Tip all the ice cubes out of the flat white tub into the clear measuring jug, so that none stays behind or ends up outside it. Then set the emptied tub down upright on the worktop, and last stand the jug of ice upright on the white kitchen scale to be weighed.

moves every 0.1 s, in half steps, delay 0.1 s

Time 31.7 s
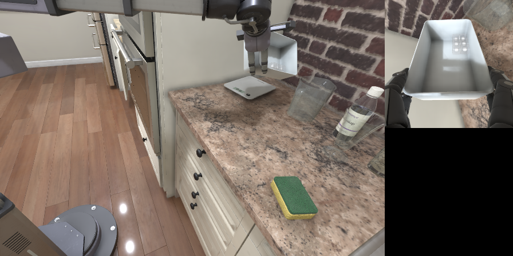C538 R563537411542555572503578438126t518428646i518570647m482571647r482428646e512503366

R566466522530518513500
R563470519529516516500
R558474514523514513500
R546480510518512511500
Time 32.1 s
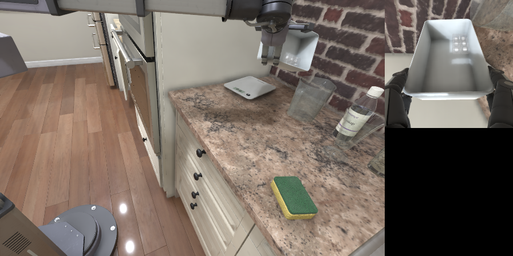C538 R577530416545545577487589456126t518428646i518570647m482571647r482428646e523503368

R530486507513508506500
R518490504508506504500
R509494501
hold
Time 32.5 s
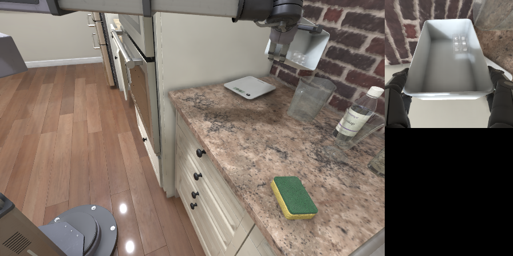C538 R584528417548541578480591465126t518428646i518570647m482571647r482428646e529503369

R499496498501500497500
hold
R499498498502500499500
R503496497505500503500
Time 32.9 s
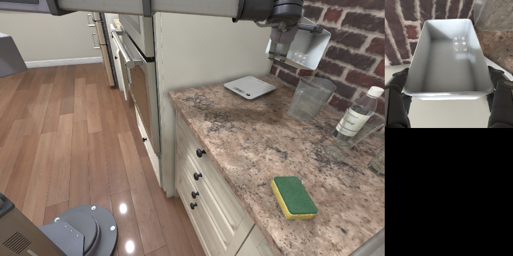C538 R584528417548540578480591465126t518428646i518570647m482571647r482428646e529503369

R509494495509500508500
R513492489513502513500
R518490485516502516500
R521488482516502518500
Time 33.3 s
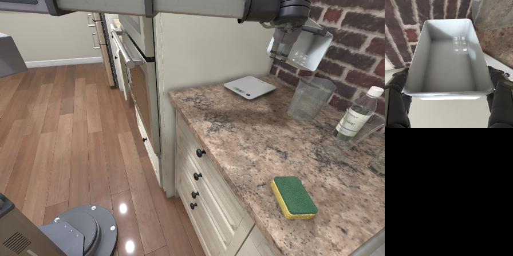C538 R586527415546539580473592471126t518428646i518570647m482571647r482428646e532503367

R522488484516500518500
R518490485513500515500
R515490489513500513500
R511492490510500509500
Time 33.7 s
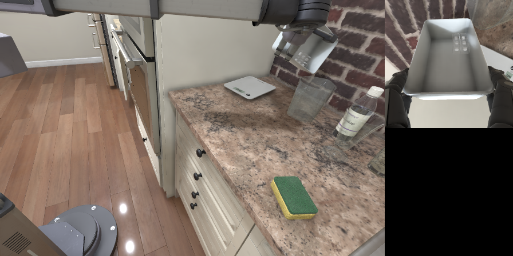C538 R590525412541536584461590481126t518428646i518570647m482571647r482428646e539503362

R509494490506500506500
R508494493506500506500
R508492493506500506500
R508492493506500504500
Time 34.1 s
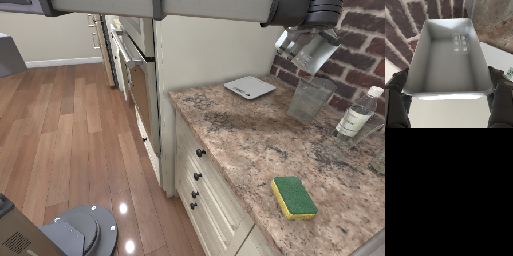C538 R592524411539534586455588485126t518428646i518570647m482571647r482428646e543503359

R508492493506500504500
R506492494506500506500
R508492493506500506500
R508492493506500506500
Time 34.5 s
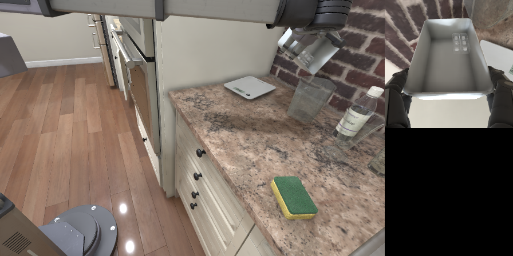C538 R594523409538532587451586489126t518428646i518570647m482571647r482428646e545503357

R508492493506498504500
R508494491506498506500
R509494490506500506500
R509494490506500506500
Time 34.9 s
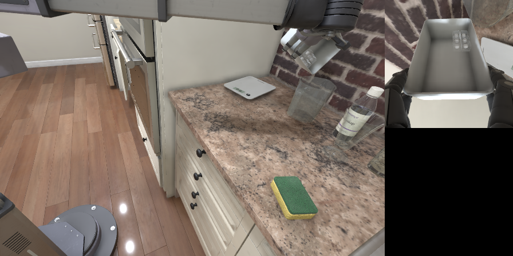C538 R596522407535530589446584492126t518428646i518570647m482571647r482428646e549503355

R510492492506500506500
R510492492506500506500
R510494492506498506500
R510494492506498506500
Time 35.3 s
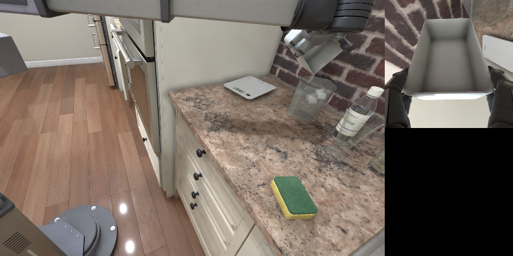C538 R598520406534529590442582495126t518428646i518570647m482571647r482428646e552503353

R512494492504498507500
R512496492504500507500
R512494492504500507500
R514494491507498508500
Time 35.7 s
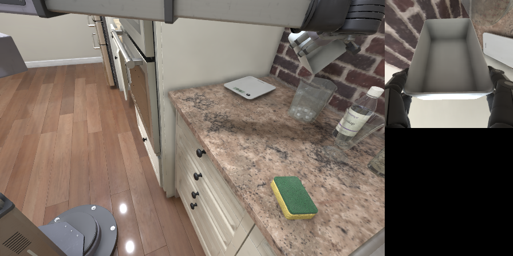C538 R600520404531527591438579498126t518428646i518570647m482571647r482428646e556503351

R516494490508496510500
R520494489506496513500t499520504i501466505m501474505r501532506
R519494487506498513500
R512494492
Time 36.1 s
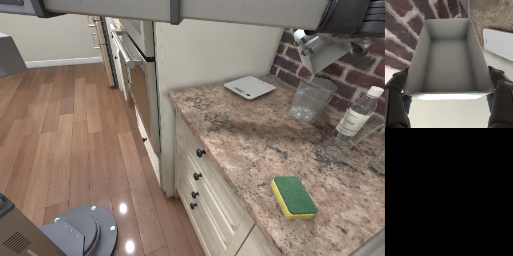C538 R604519402527526593432573500125t518429646i518570647m482571646r482429646e561503348

R503496497503500501500
hold
hold
R495500497499498496500
R488502496496496489500
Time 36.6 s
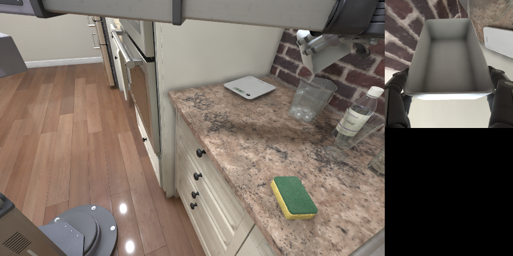C538 R605518401526525593430572500125t518429646i518571646m482571646r482429646e564503347

R473504490491494480500
R461508486488494470500
R450510483483490461500
R441514482479488456500
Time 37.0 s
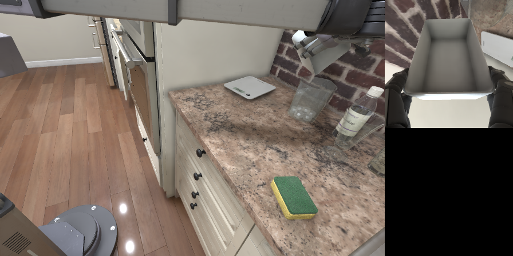C538 R599520399527528592444582492125t518429646i518571646m482571646r482429646e556503345

R432516481477488457500
R430518479477490457500
R427522478473490458500
R425526477471492459500
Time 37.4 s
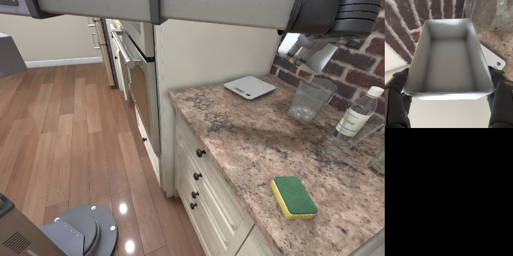C538 R584524395529534589474593473125t518429646i518571646m482571646r482429646e539503343

R428526476470496462500
R432526474468498460500
R442526473466500461500
R451526474464500463500
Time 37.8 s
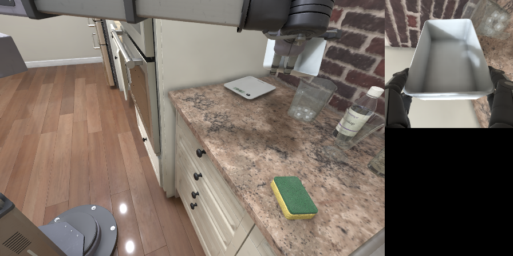C538 R571529390537543583499589454125t518429646i518571646m482571646r482429646e524503343

R456526475463500466500
R456522477463500466500
R454522477459500467500
R451522479459500472500
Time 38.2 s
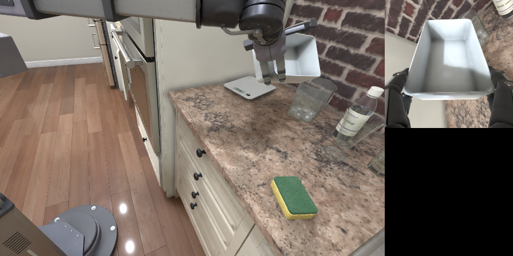C538 R562535384549552570520571433125t518429646i518571646m482571646r482429646e507503345

R448520477457498472500
R444518479457498472500
R442514479456496477500
R439512481456496477500
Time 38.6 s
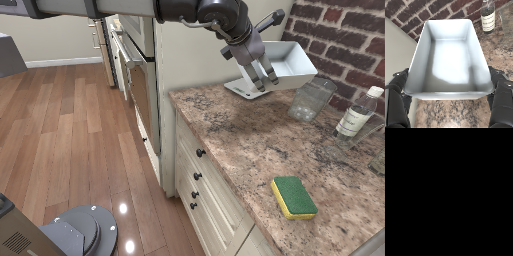C538 R550540378562561550534537414125t518429646i518571646m482571646r482429646e485503351

R446508482461494479500
R451506485465494482500
R466502488475496489500
R478500492485498492500
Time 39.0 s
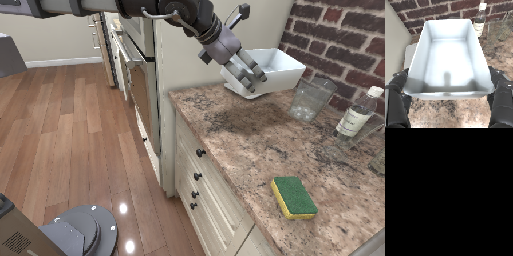C538 R540542374568563537541510409125t518429646i518571646m482571646r482429646e473503354

R491500497
R497500499497500499500
Rt500520505r501530506
R500498500
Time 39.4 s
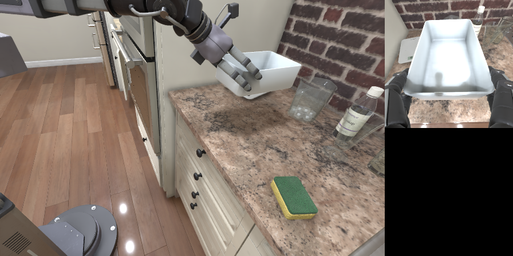C538 R537542373570564533542501409125t518429646i518570646m482571646r482429646e469503356

hold
R500504500
R500516500e500516500
R500530500e500530500
R500540500e500540500
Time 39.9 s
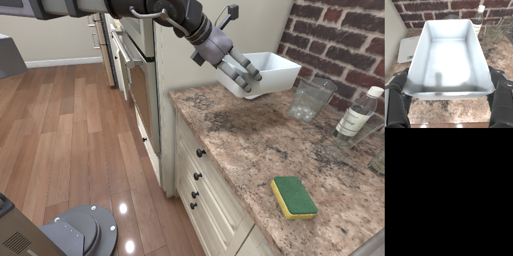C538 R537543373570564533542501409125t519429646i518570646m482571646r482429646e469504356

R500550500e503544501
R500556500e505546503
R500554500e503546501
R498554501e503546501
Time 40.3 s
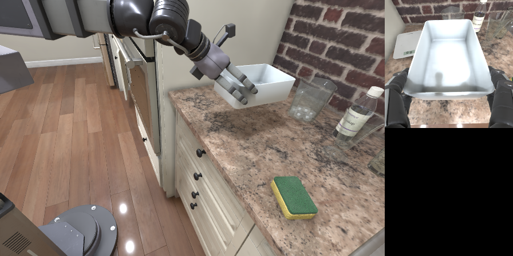C538 R537553373569565533542501409125t519429646i518570646m482571646r482429646e470513356

R498552501e500546500
R500552500e500546500
R500550500e500544500
R500550500e500544500
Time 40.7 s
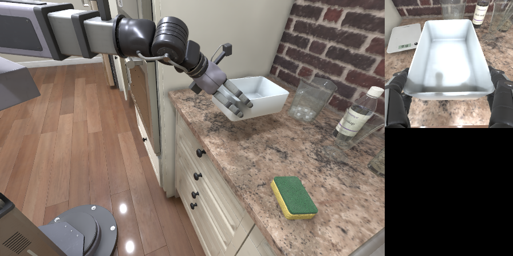C538 R537564373568565532542501409125t519429646i518570646m482571646r482429646e470524356

R500550500e500544500
R500550500e500544500
R499552498e500546500
R499550498e500546500
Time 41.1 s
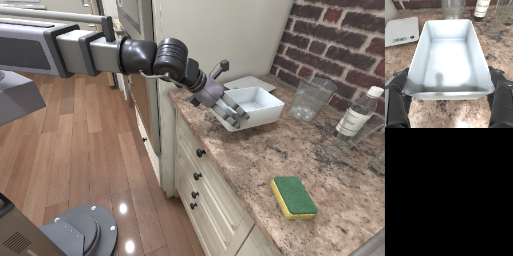C538 R537574373568565532542501409125t519429646i518570646m482571646r482429646e470533356

R500548500e500544500
R498542501e496544499
R498530501e495538497
R500514500e497518499
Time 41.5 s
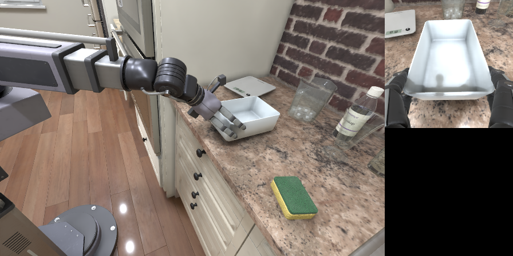C538 R537583373569565533542501409125t519429646i518570646m482571646r482429646e470544356

hold
hold
hold
Rt499519505i501467506m501475506r501528506
R497500499t500509503i500485504m500488504r500513504
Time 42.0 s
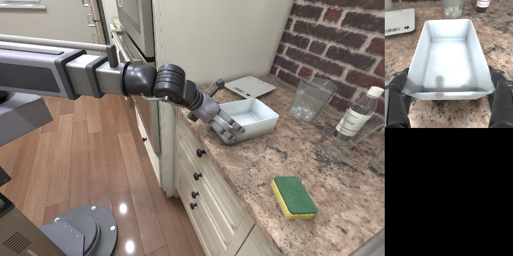C538 R537585373570564533542501409125t519429646i518571646m482571646r482429646e469546356

Rt501500500i500500501m500500501r500500501
R497500499t500499500i500501500m500501500r500499500
R497500499t500499501i500500501m500500501r500500501
R497500499t499499501i500500501m500500501r500501501
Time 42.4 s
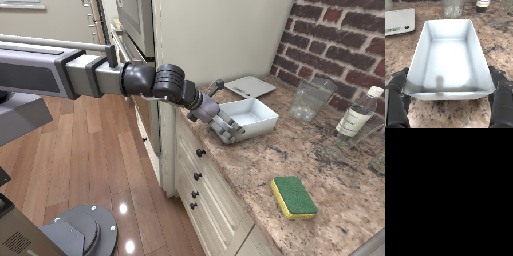C538 R536585373570564533542501409126t519426646i518574646m482575645r482425645e469546356

Rt500498499i500501500m500501500r500500501
Rt500493496i500506497m500506497r500494497
Rt500486491i500513492m500512492r500488492
Rt500484489i500518487m500518487r500482487
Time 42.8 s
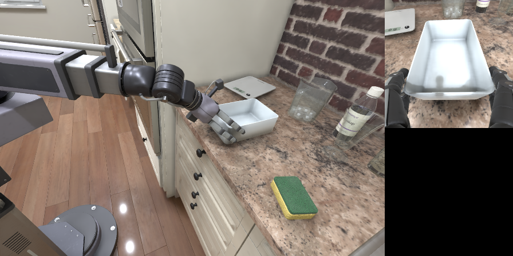C538 R536585373570564533542501409126t519417642i518581643m482582642r482418643e468546355

R500498500i500513491m500512491r500488491
R500486500t500496496i500506495e500486500
R500470500m500501499r500499499e500468500
R500452500e497458499
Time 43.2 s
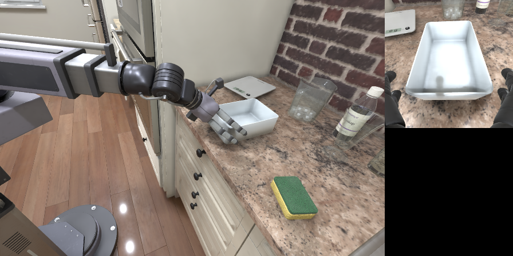C538 R536583373570564533542501409126t519407634i518593634m482593634r482407634e468545355

R500444500e496454499
R500442500e495454497
R500448500e497456499
R500458500e503454501
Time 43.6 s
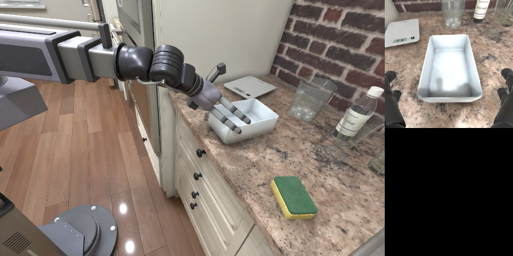C538 R536572373571562534542501409126t519407634i518593634m482593634r482407634e468535355

R500476500e505468503
R500490500e503486501
hold
hold
R514500504
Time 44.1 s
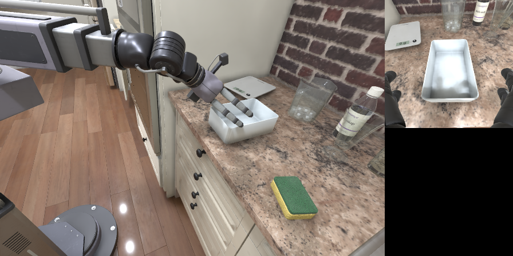C538 R536568373570564533542501409126t519407634i518593634m482593634r482407634e468529355

R530500509
R553500514
R573500516500498500500
R589498521
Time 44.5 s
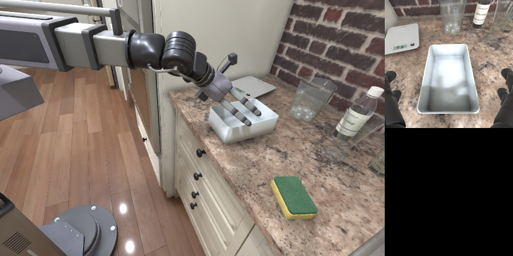C538 R544568375570564533542501409126t519407634i518593634m482593634r482407634e474529357

R600498528499498498500
R604498533499498498500
R604496533499498498500
R600496534501498497500
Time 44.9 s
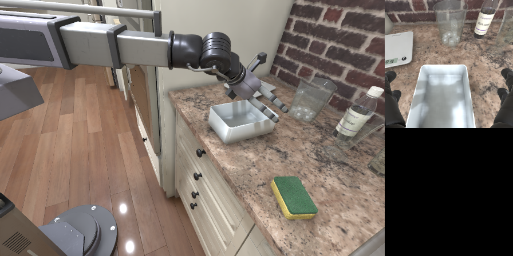C538 R568568382570563534544501410126t519407634i518593634m482593634r482407634e500529362

R601496536
R602498540499498498500
R596498541499498498500
R589496540
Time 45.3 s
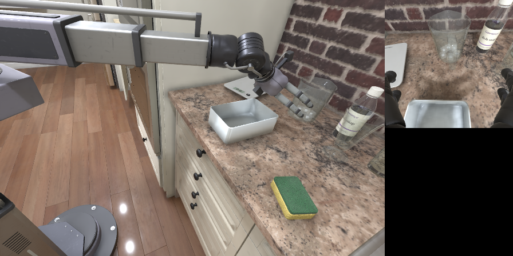C538 R587567389570562535545500411126t519407634i518593634m482593634r482407634e516529367

R577496533501498497500
R555498526
R532498514
R513498506
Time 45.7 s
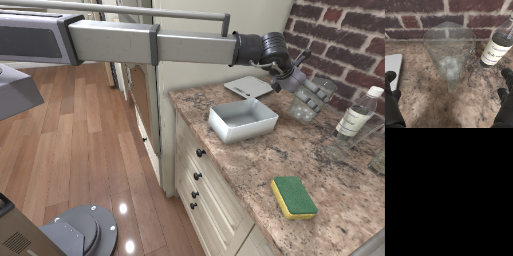C538 R601567396570562536546500411126t519407634i518593634m482593634r482407634e532529372

hold
hold
R513500506t500502501i500497502m500497502r500503502
R530500513t500507506i500491507m500491507r500509507
R549502521t500510508i500488509m500488509r500512509
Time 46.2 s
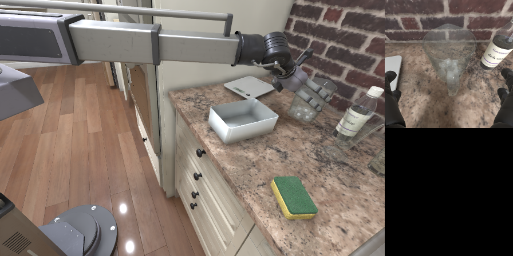C538 R603566397570561536546500411126t519408634i518592634m482593634r482407634e535529374

R561502526t500510507i500488508m500487508r500513508
R562500528t500511507i500487507m500486507r500514507
R553500525500500500500t500509506i500487505m500487505r500513505
R535500518t500508504i500488503m500490503r500510503
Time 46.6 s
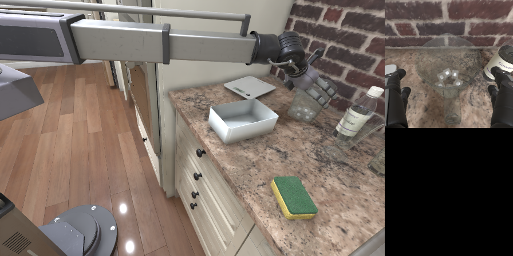C538 R615567402570562536546500411126t519420643i518579644m482578644r482422644e547529378

R520500510t500508501i500490501m500490501r500510501
R510500505t500507500i500488500m500488500r500512500
Rt500506500i500489500m500489500r500511500
Rt500506500i500502500m500489500r500511500
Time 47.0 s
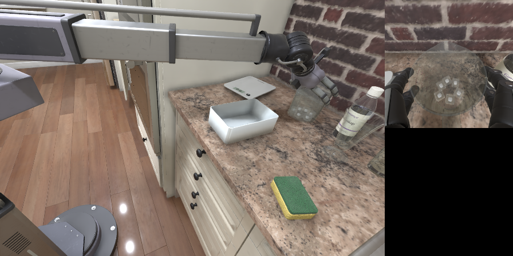C538 R620567404570562536546500411115t519432647i518563647m482561647r482438647e552529381

Rt500497500m500488500r500499500
Rt500504502i500487502m500490501r500510502
Rt500513503i500475502m500480502r500521502
Rt500523504i500468501m500473501r500532501
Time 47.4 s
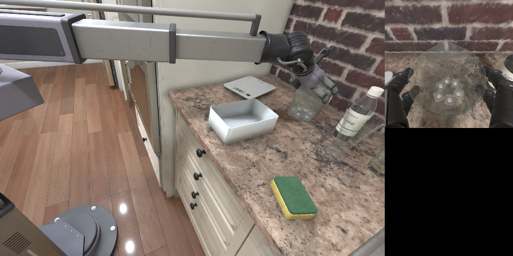C538 R620567404570562536546500411115t519431647i518562647m482557646r482438646e552529381

Ri500470501
R500498500t500520503m500472500
R500488500e500490500
R500472500e500472500
R497458499e499460498
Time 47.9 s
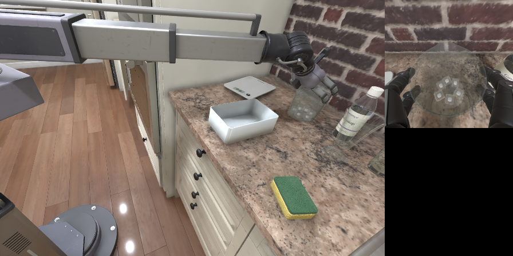C538 R620566404570562536546500411113t519433647i518562647m482557647r482440647e552528381

R497452499e497456499
R500458500e500460500
R500474500e500476500
hold
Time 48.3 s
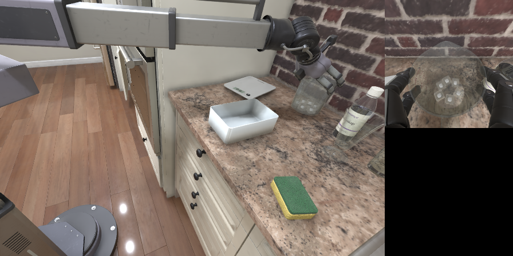C538 R620557404570562536546500411113t519433647i518562647m482557647r482440647e552519380

hold
hold
R497500509500496500500
R493500523500492500500
